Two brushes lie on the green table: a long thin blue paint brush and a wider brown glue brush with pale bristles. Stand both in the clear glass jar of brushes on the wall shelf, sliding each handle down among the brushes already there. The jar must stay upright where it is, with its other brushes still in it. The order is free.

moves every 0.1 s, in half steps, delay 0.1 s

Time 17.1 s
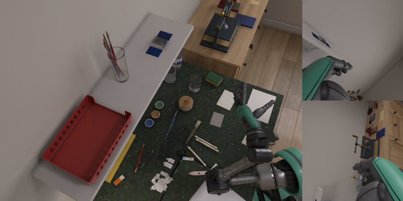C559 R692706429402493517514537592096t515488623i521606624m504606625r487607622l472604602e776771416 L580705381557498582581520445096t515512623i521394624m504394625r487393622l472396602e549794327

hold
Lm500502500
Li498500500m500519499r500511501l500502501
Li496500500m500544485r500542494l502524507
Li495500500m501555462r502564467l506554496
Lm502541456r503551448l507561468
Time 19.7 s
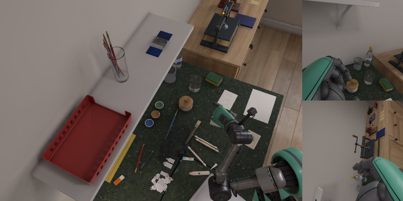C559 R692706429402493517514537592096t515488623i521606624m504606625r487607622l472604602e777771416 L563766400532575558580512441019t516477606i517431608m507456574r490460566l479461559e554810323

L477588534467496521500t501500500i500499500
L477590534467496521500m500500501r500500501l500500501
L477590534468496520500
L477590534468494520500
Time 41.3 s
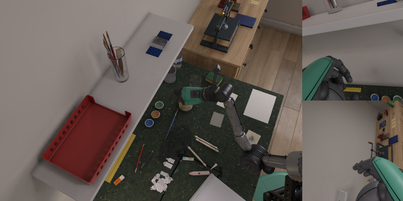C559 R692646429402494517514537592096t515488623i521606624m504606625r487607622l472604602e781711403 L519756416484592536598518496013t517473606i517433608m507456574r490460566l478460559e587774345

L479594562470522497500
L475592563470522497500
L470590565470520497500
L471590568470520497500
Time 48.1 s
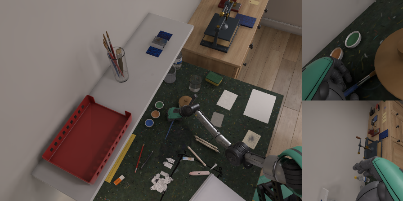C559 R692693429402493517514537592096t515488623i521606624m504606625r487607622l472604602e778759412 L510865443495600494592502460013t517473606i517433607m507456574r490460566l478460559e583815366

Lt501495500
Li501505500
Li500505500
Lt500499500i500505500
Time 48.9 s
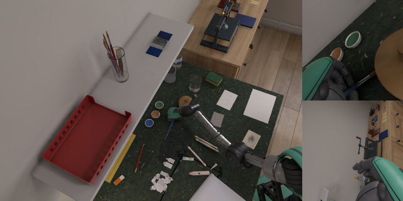C559 R692693429402493517514537592096t515488623i521606624m504606625r487607622l472604602e778759412 L510865443495600494592502460000t518466607i519445608m507456574r490460566l478460559e583815366

Li500505500
Lt500500499i500501499
L500502500t501498497i501503497m500500498r500500498l501500498
L500504500t501496496i501504496m500500497r500500497
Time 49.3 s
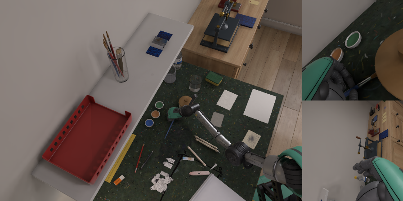C559 R692693429402493517514537592096t515488623i521606624m504606625r487607622l472604602e779759412 L509865443495600494592502460000t518465606i519446607m507456573r490460565l479460558e583815366

Lm500500497l501500497
L501502499t500495498i501505498m500500497r500500497
Lt500495499m500500497r500500497l500500498
L500504500m500500497l500500498
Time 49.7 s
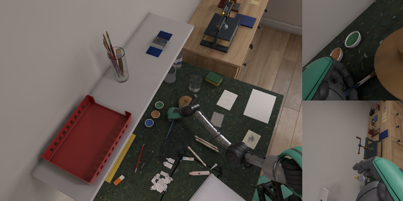C559 R692693429402493517514537592096t515488623i521606624m504606625r487607622l472604602e778759412 L510865443495600494592502460000t518464605i519446607m507456570r490460561l479460556e583815366

L500504500m500500497r500500497l500500498
hold
Lm500500497r500499497l500499498
hold
Lm500500497l500499498
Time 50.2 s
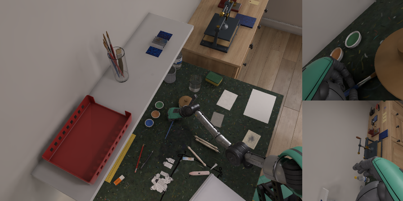C559 R692693429402493517514537592096t515488623i521606624m504606625r487607622l472604602e779759411 L509865443495600494592502460000t518464606i519447608m507456566r491459558l479460553e583815366

Lm500499498r499499499
L500500500t500492496i501508495r499498499l500499499
L500488500t501487493i502513492
L500470500t502484491i504515489
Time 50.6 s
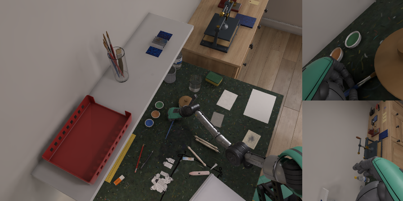C559 R692694429402494517514537592096t515488623i521606624m504606625r487607622l472604602e779759411 L510864443495600494592502460000t517464605i519447608m507455563r490457556l478458551e583815366

L500446500i504516489
L500428497503498500500t502484492
L499412489510496498500
L500404476518496498500m500500499
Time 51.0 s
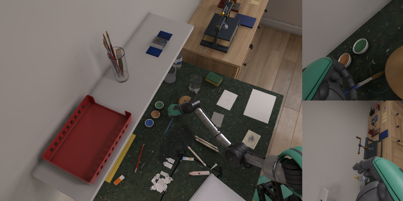C559 R692693429402493517514537592096t515488623i521606624m504606625r487607622l472604602e778759412 L510848442496600499592503462000t517463606i519447608m507455563r490457556l478458551e582815364

L503404464528494499500
L504408457534492498500
L504410455538492500500
L502408453538490500500
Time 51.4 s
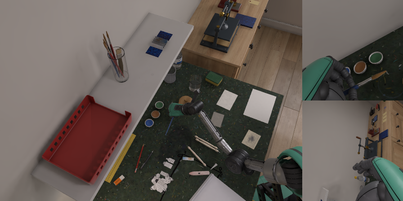C559 R692693429402493517514537592096t515488623i521606624m504606625r487607622l472604602e778759412 L510832436495598519594511468000t517463606i519447608m507455562r490457556l478458551e583822356

L504408455540490498500
L504410455540490498500
L504414455540492498500
L504418457540492498500
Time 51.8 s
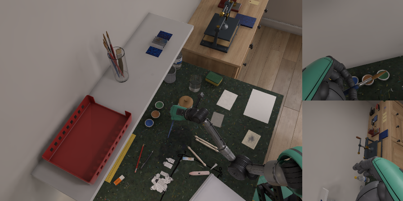C559 R692693429402493517514537592096t515488623i521606624m504606625r487607622l472604602e779759412 L511811426493587548596519479000t517463606i519447608m507455562r490457556l478458551e586827351

L502422459540490498500
L502428462540490498500i504517488r500499499
L503432464540490498500
L504434466541490500500
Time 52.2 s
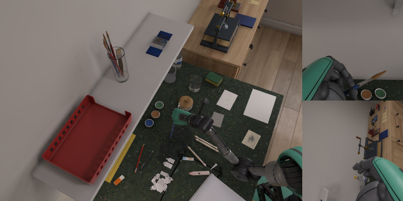C559 R692693429402493517514537592096t515488623i521606624m504606625r487607622l472604602e779759412 L512796419489571570597523492000t517463606i519447608m507455562r490457556l478458551e591829351

L503436467540490501500
L503440467538490500500e511510485
L503444470540492498500e503512476
L503446470541492500500e501512469
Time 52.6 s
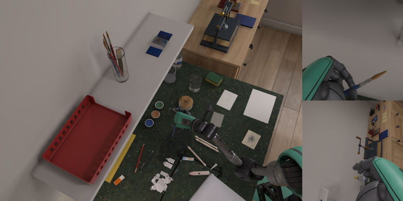C559 R692693429402493517514537592096t515488623i521606624m504606625r487607622l472604602e779759411 L513783414484548586597524505000t517463606i519447608m507455562r490457556l478458551e594831349

L503448473541492500500e510512477
L504448474541490500500e509510476
L503452476540490498500e513510482
L503454476540490498500e511510483
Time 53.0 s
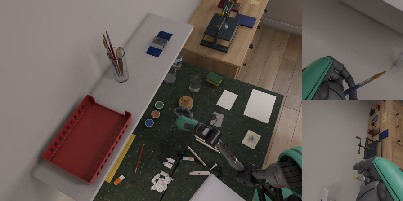C559 R692694429402493517514537592096t515488623i521606624m504606625r487607622l472604602e779759411 L513773409478526594596521517000t517463606i519447608m507455562r490457556l478458551e595833344

L503454476540490501500e510510480
L503458479540490501500e509510476
L503458479541492500500t503485492i504517486e508508480
L503456481541492500500e506506487
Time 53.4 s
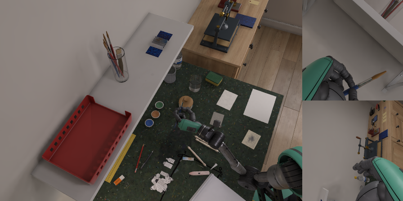C559 R692693429402493517514537592096t515488623i521606624m504606625r487607622l472604602e779759411 L514762404471496596595514529000t517463606i519447608m507455562r490457556l478458551e597835340

L505456480541490500500e507504495
L503456481540490498500e510502504
L503456481540490498500e512500514
L502454480541492500500e512498522
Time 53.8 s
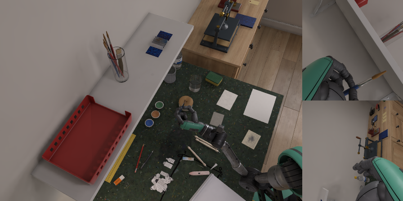C559 R692693429402493517514537592096t515488623i521606624m504606625r487607622l472604602e779759411 L514753401466473590593505537000t518463606i519447608m507455562r490457556l478458551e599836341

L502454480541492500500e513498531
L503454481538490500500e513496536
L504458484535490500500e513492539
L502464486530492500500e512492538
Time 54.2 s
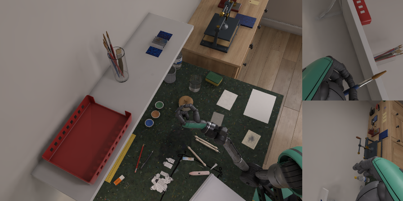C559 R692693429402494517514537592096t515488623i521606624m504606625r487607622l472604602e779759411 L514743396460450577590495543000t518463606i519447608m507455562r490457556l478458551e601835347

L502472489521496500500e509492532
L501482493514498499500e507494522
Le503496511
hold
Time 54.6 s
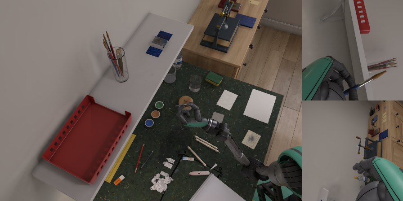C559 R692693429402493517514537592096t515488623i521606624m504606625r487607622l472604602e779759411 L515739394459442570589490544000t518463606i519447608m507455562r490457556l478458551e602833352

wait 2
L501498499
R500492497 L500492497e513490515
R501480496e503482494 L501480496501498501500e528472534
R503464494e505466488 L501464496e540450545
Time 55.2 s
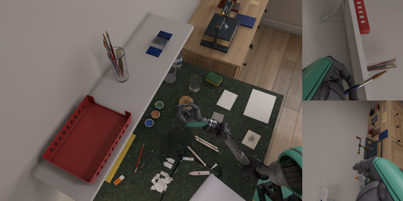C559 R692692429402493517514537592096t515488623i521606624m504606625r487607622l472604602e778757411 L515737394459441570589490544000t518463606i519447608m507455562r490457556l478458551e605831355

R503452494501500501500e502456489 L503452497e539436544
R501442496e497448492 L501442496e534426542
R500446497e498450493 L499446499501500499500e530428533
R500454500e502454489 L499454501e525434520
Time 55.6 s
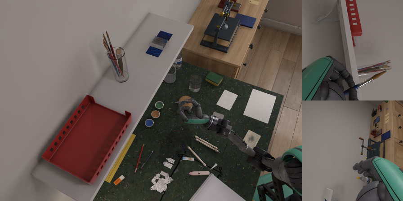C559 R693682428402493517513536592096t515488623i521606624m504606625r487607622l472604602e778747409 L515727393459441569589490545000t518463606i519447608m507455562r490457556l478458551e611817363

R499458501e505458488 L499460501t502486493e523440513
R500458503e504458490 L500460500e522442512
R499458501e502458491 L500456500e519440512
R499460501e504458490 L501458501e519442509
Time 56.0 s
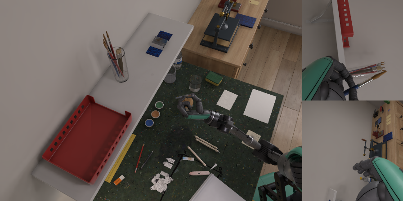C559 R693673428402493517513536592096t515488623i521606624m504606625r487607622l472604602e779739407 L515718393459441569589490545000t517463606i519447608m507455562r490457556l478458551e615805366

R499458501e502456491 L499458501e516442509
R500460503e502458491 L499462501e517444508
R500458503e501458493 L499460501e517442508
R500458503e501456493 L500460503499500499500e519440509
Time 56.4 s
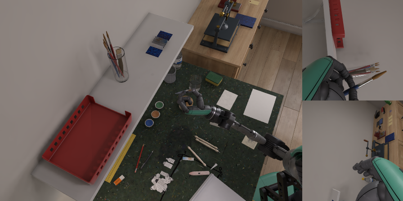C559 R692664429402493517513537592096t515488623i521606624m504606625r487607622l472604602e779730406 L515709394459441569589490544000t517463606i519447608m507455562r490457556l478458551e619793368

R499462501499500499500e505458491 L501462501e520440508
R499476501e511468488 L500474500e521450503
R499490501 Le517468505
L499500501
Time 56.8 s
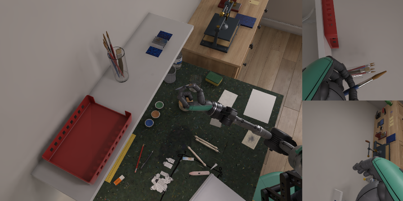C559 R692658429402494517513537592096t515488623i521606624m504606625r487607622l472604602e781723404 L515703394458441569589489544000t517463606i519447608m507455562r490457556l478458551e622783369

hold
L499498501499500501500i504517485
R500496500 L500496500
L500494497
